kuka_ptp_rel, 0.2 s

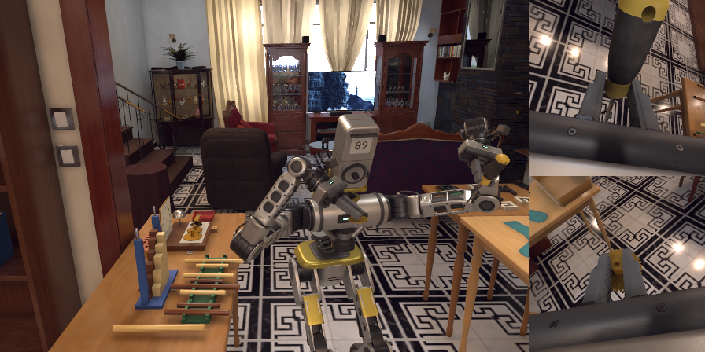R joints 91 42 -30 110 -91 92 23, 432 -130 1145, 61 61 -50, 71 -71 0, 14. L joints 111 48 -39 94 -92 103 42, 441 241 1214, 74 -37 -56, -24 -93 29, 26. Torso joints 232. Base. Camera 1342 -555 1553, -94 18 -29, 19 98 -2

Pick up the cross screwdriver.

R: PTP_REL {A1 0.15, A2 -0.12, A3 -0.09, A4 0.04, A5 -0.05, A6 0.06, A7 0.14}
R: GRIP(0.0)
L: PTP_REL {A1 -0.05, A2 0.16, A3 0.10, A4 0.06, A5 0.09, A6 0.00, A7 -0.04}
L: GRIP(16.5)
SET_base({forward -44.9, left -0.1, turn_left -0.74})
